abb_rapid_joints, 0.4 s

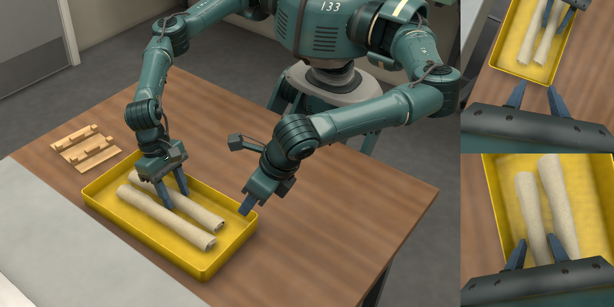R joints 83 7 -87 43 -79 74 -58, 609 -6 873, 0 37 -93, 100 2 0, 44. L joints 101 36 -102 65 -61 76 -55, 595 193 980, 6 -37 -93, -99 -16 0, 44. Torso joints 352. Base. Camera 1154 595 1697, -59 -48 -65, -63 77 0
T_ROB_R: MoveAbsJ [82.6,6.8,-86.9,43.5,-78.6,73.8,-57.6], vmax, fine, tool0;
T_ROB_R: g_MoveTo 43.6;
T_ROB_L: MoveAbsJ [101.2,35.7,-102.0,64.8,-61.5,76.0,-54.9], vmax, fine, tool0;
T_ROB_L: g_MoveTo 43.6;
Set_torso [352.2];
Set_base [0.0,0.0,0.0];

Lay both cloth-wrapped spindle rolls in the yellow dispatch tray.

T_ROB_R: MoveAbsJ [83.6,7.5,-86.7,44.5,-78.3,74.9,-56.8], vmax, fine, tool0;
T_ROB_L: MoveAbsJ [101.2,35.7,-102.0,65.0,-61.5,75.9,-54.6], vmax, fine, tool0;
